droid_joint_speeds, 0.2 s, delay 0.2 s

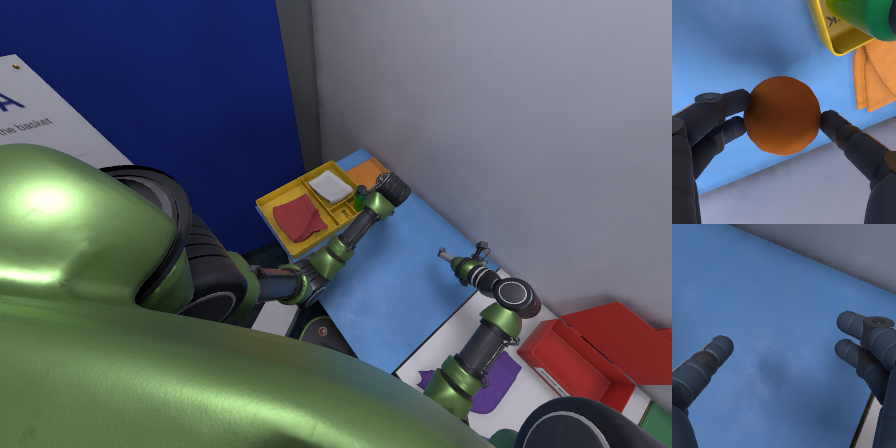R joints 15 -13 127 50 -88 65, 504 -219 153, 69 3 -73, 6 -100 2, 77, tips 0 -48 145, 12 47 147, -12 47 147. L joints -23 15 102 -31 -78 -130, 607 61 146, 20 -9 -98, 87 48 14, 51, tips 0 35 145, 12 -32 146, -12 -35 147. Torso joints 625. Base. Camera 93 27 834, 45 21 -87, 42 -91 0

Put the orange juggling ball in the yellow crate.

[0.00, 0.00, 0.00, 0.00, 0.00, 0.00, 0.38, 0.000, 0.000, 0.000, 0.000, 0.000, 0.000, 0.000, 0.000, 0.000, 0.26, -0.18, 0.28, 0.28, -0.15, -0.46, 0.71, 0.000, 0.000, 0.000, 0.000, 0.000, 0.000, 0.000, 0.000, 0.000, 0.000, 0.000, 0.000, 0.00]
